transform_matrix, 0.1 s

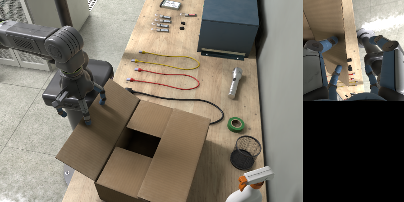R 210 -324 1094, 0 0 -100, -58 82 0, 106, tips 0 -61 147, 61 0 147, 0 61 147, -62 0 147. Camera 540 -846 1785, -13 65 -75, 98 20 0
matrix: -0.817 -0.576 0.003 0.210 -0.576 0.817 -0.001 -0.324 -0.002 -0.002 -1.000 1.094; gripper: 0.106; thumb: 0.000 -0.061 0.147; index: 0.061 0.000 0.147; middle: 0.000 0.061 0.147; ring: -0.062 0.000 0.147

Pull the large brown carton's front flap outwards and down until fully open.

matrix: -0.810 -0.587 0.006 0.214 -0.587 0.810 -0.005 -0.324 -0.002 -0.007 -1.000 1.099; gripper: 0.107; thumb: 0.000 -0.062 0.147; ring: -0.061 0.000 0.147
